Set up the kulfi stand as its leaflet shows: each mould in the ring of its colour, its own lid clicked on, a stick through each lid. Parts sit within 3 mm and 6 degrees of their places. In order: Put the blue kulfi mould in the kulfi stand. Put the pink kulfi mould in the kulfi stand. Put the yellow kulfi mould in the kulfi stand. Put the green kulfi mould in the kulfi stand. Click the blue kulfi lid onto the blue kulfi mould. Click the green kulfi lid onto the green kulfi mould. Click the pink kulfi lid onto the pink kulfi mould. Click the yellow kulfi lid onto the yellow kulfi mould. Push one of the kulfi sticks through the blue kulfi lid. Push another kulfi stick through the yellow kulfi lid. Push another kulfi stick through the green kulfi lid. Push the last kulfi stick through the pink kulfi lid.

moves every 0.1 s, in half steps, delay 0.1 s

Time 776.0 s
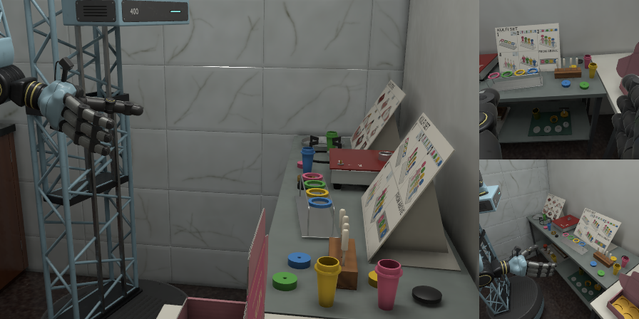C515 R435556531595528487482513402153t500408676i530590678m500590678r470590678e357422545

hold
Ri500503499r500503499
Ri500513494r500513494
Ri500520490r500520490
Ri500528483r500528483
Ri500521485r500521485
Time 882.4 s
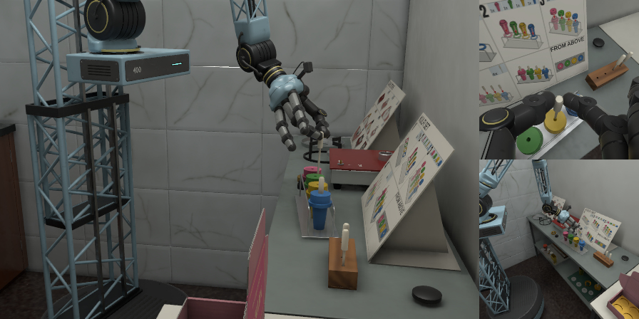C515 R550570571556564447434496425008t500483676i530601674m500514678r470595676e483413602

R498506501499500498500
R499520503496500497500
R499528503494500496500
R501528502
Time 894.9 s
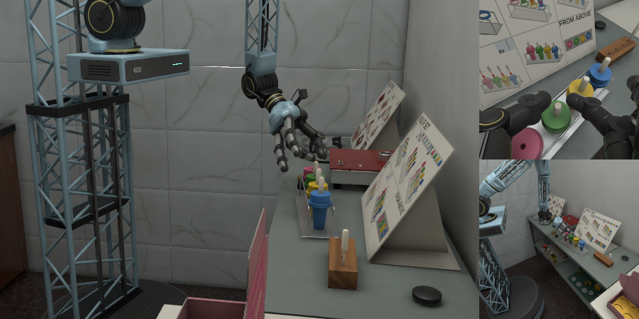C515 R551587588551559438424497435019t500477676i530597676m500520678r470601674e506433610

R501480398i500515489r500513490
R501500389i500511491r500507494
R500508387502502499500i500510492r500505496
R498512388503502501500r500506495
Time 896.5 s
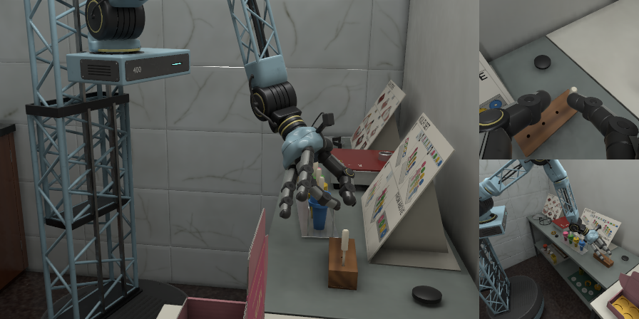C515 R552590500546562437421496439021t500477676i530622659m500521678r470624657e483440570

R501504460
R502502481500500500500
hold
hold
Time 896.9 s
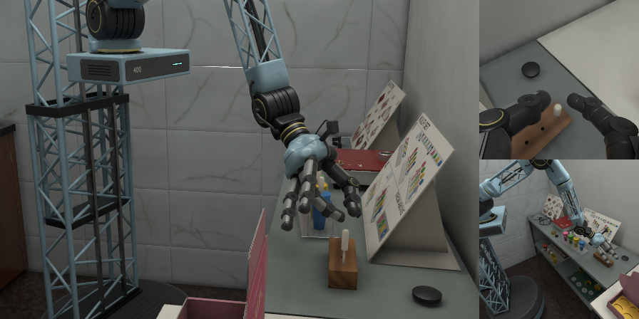C515 R552591491545563437421496439021t500477676i530622659m500521678r470624657e481444566

hold
hold
hold
R500514500
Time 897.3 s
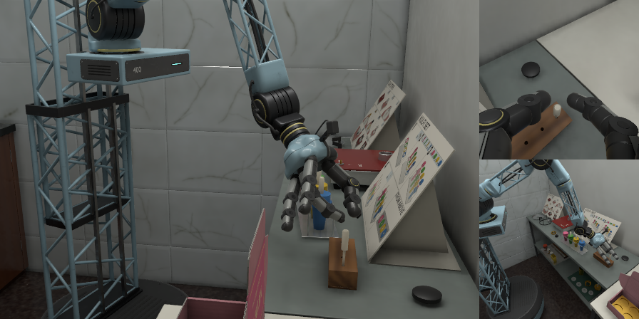C515 R552591491545563437421496439021t500477676i530622659m500521678r470624657e481444566

R500530500
R498542501
R498540501
R499530503
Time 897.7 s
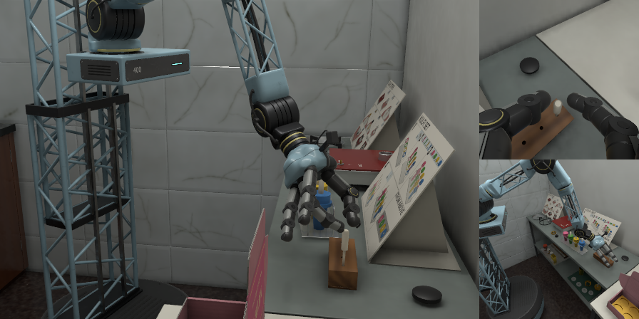C515 R551597491545563437421496439021t500477676i530622659m500521678r470624657e482448564

R501520502
R500510500
hold
R500500500
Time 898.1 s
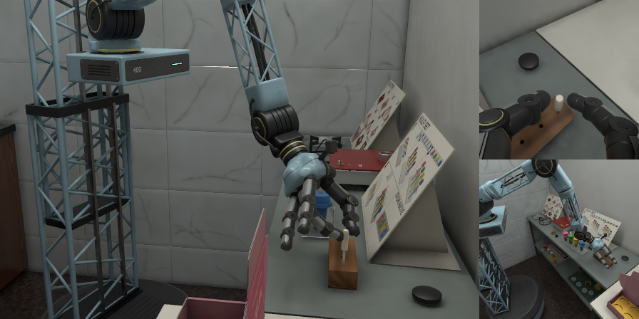C515 R551601491545563437421496439021t500477676i530622659m500521678r470624657e483452563

hold
Rt500502500i500502498m500499500
Rt500505500m500495500
hold
Rt500505500m500495500
Rt500505500m500495500
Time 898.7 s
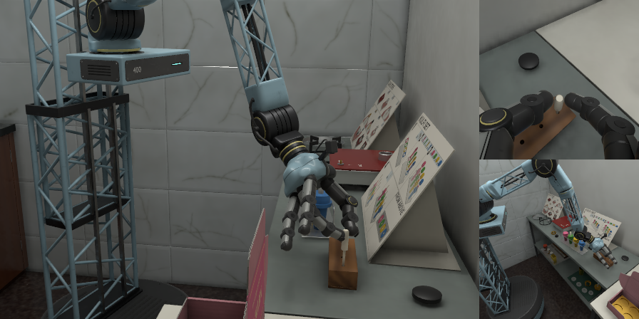C515 R552601491545563437421496439013t500481676i530621660m500517678r470624657e483452563

Rt500505500m500495500
Rt500502499m500496498r500499501
Rt500504498i500500499m500492496r500495505
R500496500t500506496i500495504m500488494r500493506
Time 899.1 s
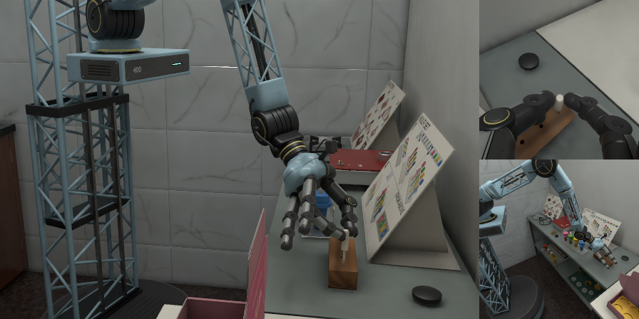C515 R552601491545563437421496439009t500483676i530621660m500515678r470624657e483452563

R500478500t500507497i500493506r500493506e501482511
R501456502t500508497i500494505m500488496r500492506e496462520
R502426508i500495503m500489496r500492506e487438528
R502410519500498500500i500496503r500492506e482422537
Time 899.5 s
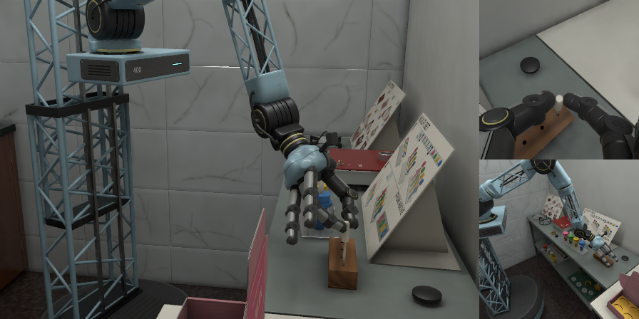C515 R552595491546562437421496439008t500484675i530612667m500514678r470615665e482448565

R507416548500496500500i500498501r500492505
R512438581500496500500t500507498r500493505
R516462601501494502500
R518476609501494502500i500497502r500496502
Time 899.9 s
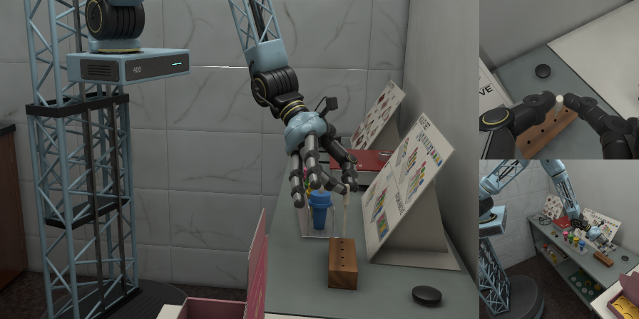C515 R553580503547562438422496437008t500484676i530608670m500515678r470607671e480433573

R516486610500494500500i500495503r500502499
R518490613500492500500r500502498
R518492613500492500500r500499500
R517490611500492500500i500498501r500498501
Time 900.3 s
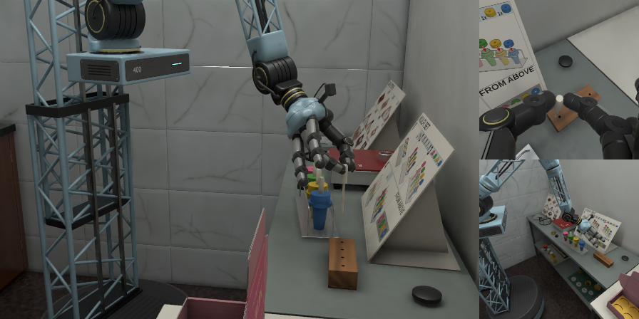C515 R556577526550563441426496433008t500484676i530603673m500515678r470606671e483426583

R517490611500492500500i500498501r500495503e523478553
R517490611500492500500e525480557
R519490610500492500500t500507497i500498501
R517492611503492501500
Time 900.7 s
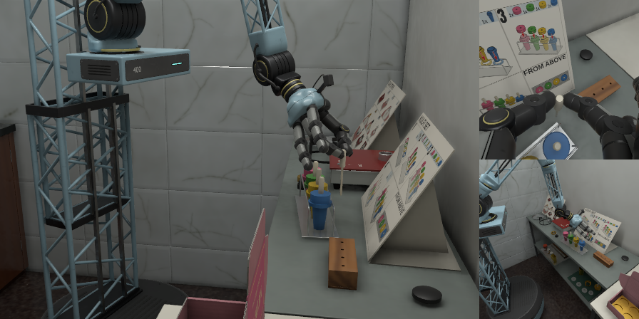C515 R560574549554562443430496429008t500484676i530602674m500515678r470601674e488422594

R513490611500492500500
R506490612500492500500i500498501
R498492614500492500500
R490492611500494500500
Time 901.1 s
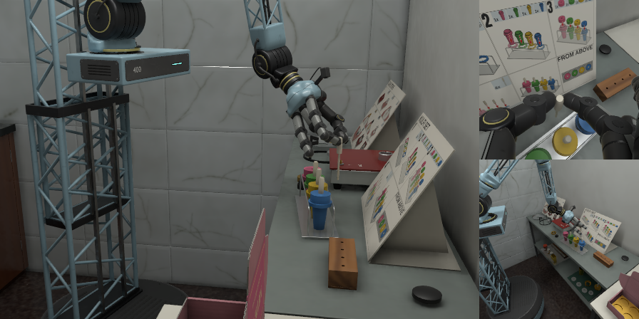C515 R562572572557563447434496425008t500484676i530600674m500515678r470600674e491418605

R481490610500494500500
R473490608500494500500
R468492597500494500500
R466494582
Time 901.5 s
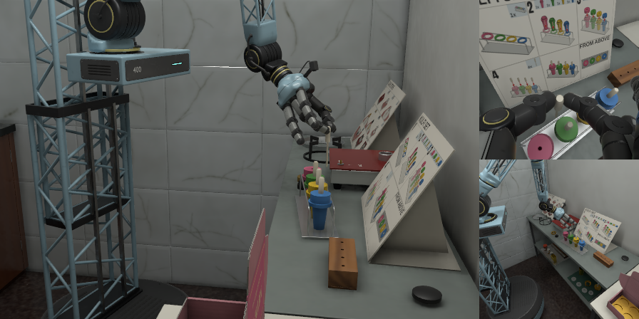C515 R557570595559563449437496422008t500484675i530599675m500515678r470600674e493415615

R473496559501498502500
R483498539501498502500
R493498519
hold
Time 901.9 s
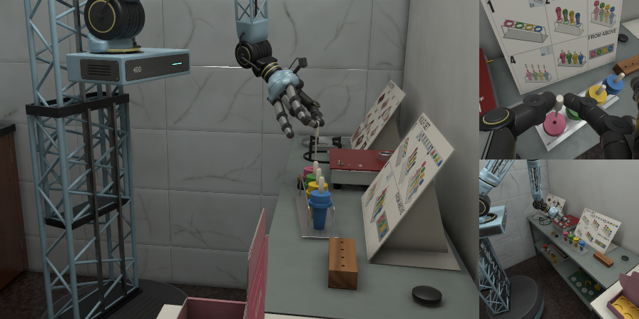C515 R552570606560563450439496421008t500484675i530599675m500515678r470600674e494413622

hold
hold
R496514502
R493526503
R493530503
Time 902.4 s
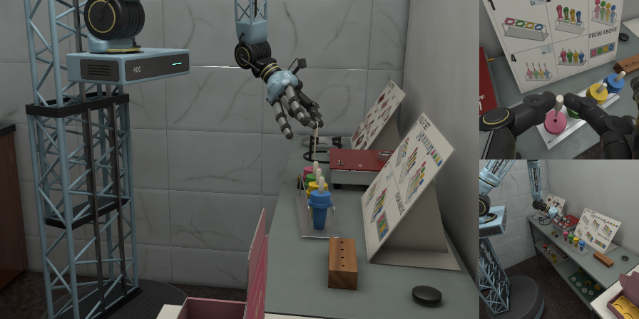C515 R552571607560563450439496421008t500484675i530599675m500515678r470600674e494414622

R496526502
R498520501
R500520500
R500524500
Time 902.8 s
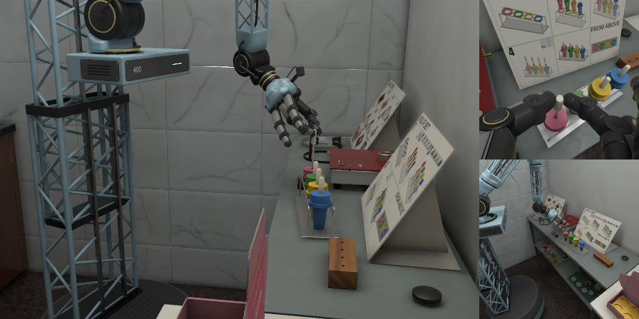C515 R551576607560563450439496421008t500484675i530599675m500515678r470600674e499419621

R499530498
R500540500
R500550500
R500552500
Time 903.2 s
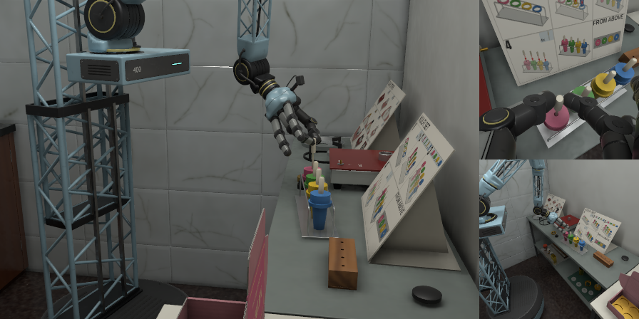C515 R551583607560563450439496421008t500484675i530599675m500515678r470600674e504425619

R500548500
R500536500
R498524501
R498514501
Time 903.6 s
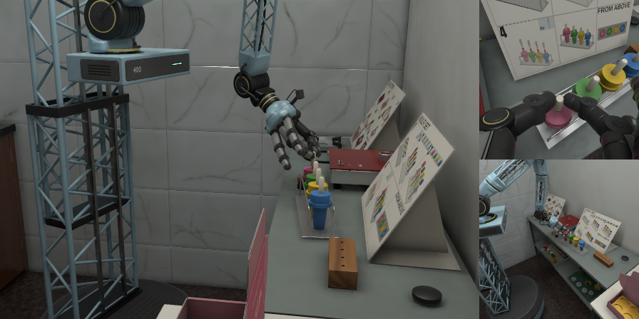C515 R551592607560563450439496421008t500484675i530599675m500515678r470600674e510435617

R500506500
R500502500
hold
hold
R500500500t500503499m500494498
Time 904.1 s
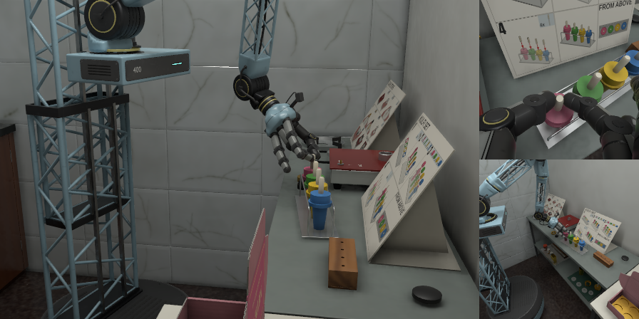C515 R551594607560563450439496421008t500484675i530599675m500515678r470600674e511437617

R500500500501502502500t500499500m500499500
Rm500501500
hold
Rt500499500m500501500
R500496500502502499500
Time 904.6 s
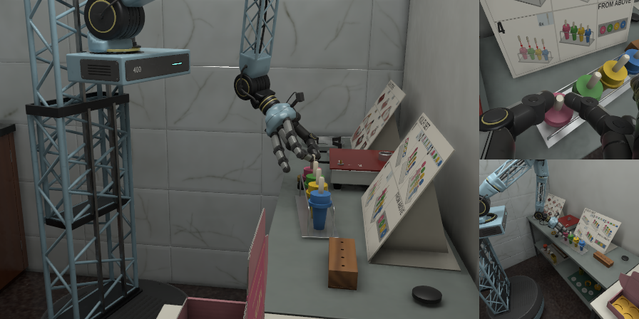C515 R551594607559564450438496422011t500482676i530599675m500516678r470600674e511437617

R500480500t500494500i500502499m500505500r500502499
R498458501t500491500i500513492m500508500r500513492e475456518
R485430511t500489500i500515490m500511500r500514491e458430529
R472414524498498501500t500490500i500515490m500510500r500512492
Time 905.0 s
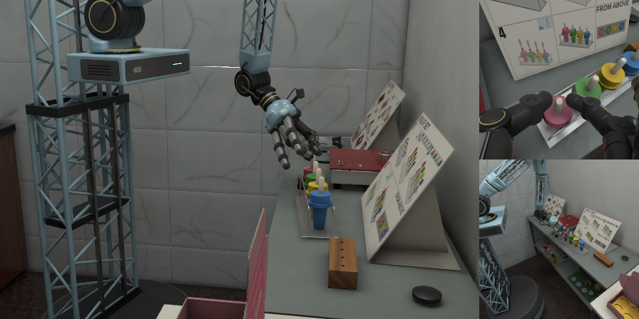C515 R551590607559564450437497422020t500478676i530603673m500521678r470604673e509432618

R464414532t500493500i500514489r500510492
R462428531500498500500i500511492r500509493
R470448525i500507494r500508493
R479466517r500506495
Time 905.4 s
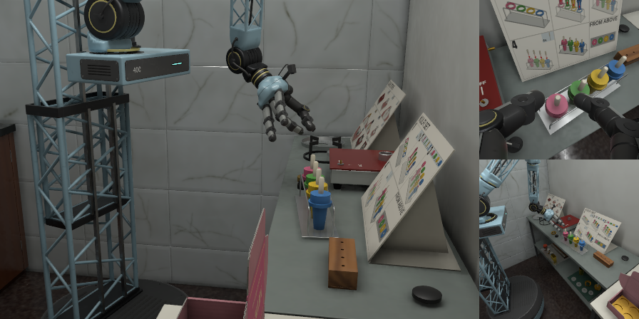C515 R544573613559564451439496421039t500468676i530621660m500530678r470619662e497416625

R490484507
Ri500501499
hold
hold
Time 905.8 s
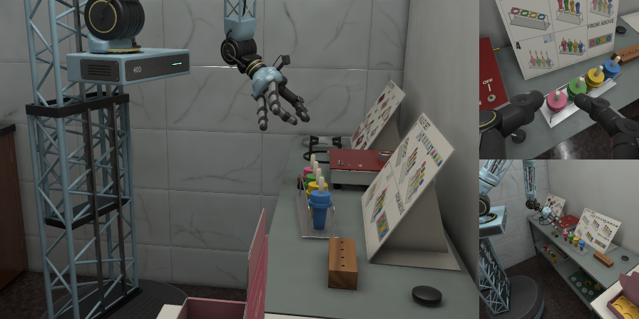C515 R541569615559564451439496421040t500468676i530624657m500530678r470625657e493411627

hold
hold
hold
hold
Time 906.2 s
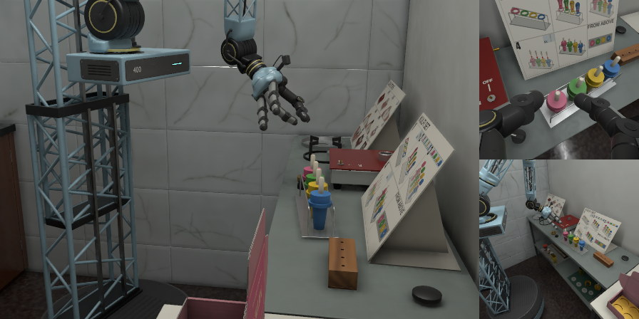C515 R541569615559564451439496421040t500468676i530625657m500530678r470625657e493411627

hold
hold
hold
hold
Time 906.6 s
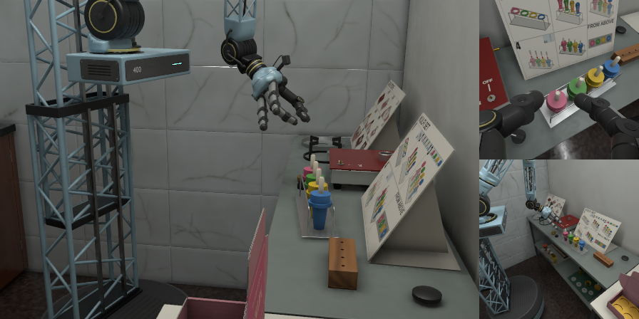C515 R541569615559564451439496421040t500468676i530625657m500530678r470625657e493411627

done
